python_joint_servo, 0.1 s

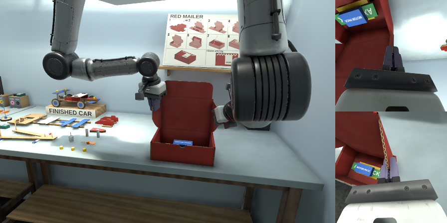R joints -27 15 -11 107 57 -34 118, 306 -151 151, 59 59 -55, 72 -70 2, 2. L joints -3 27 -62 123 -6 -92 63, 219 84 183, 28 1 -96, 2 100 2, 2. Torso joints 625. Base. Camera -441 -358 395, 83 48 -28, 51 -86 4
right.servo_j([-0.475, 0.267, -0.185, 1.869, 0.994, -0.600, 2.057])
right.gripper.move(0.002)
left.servo_j([-0.055, 0.468, -1.086, 2.152, -0.099, -1.603, 1.108])
left.gripper.move(0.002)
torso.move(0.625)
base.move(0.000, 0.000, 0.000)

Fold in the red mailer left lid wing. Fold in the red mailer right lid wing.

right.servo_j([-0.577, 0.097, -0.141, 1.868, 0.911, -0.395, 2.078])
right.gripper.move(0.000)
left.servo_j([-0.120, 0.371, -1.066, 2.099, -0.273, -1.653, 1.323])
left.gripper.move(0.000)
torso.move(0.624)
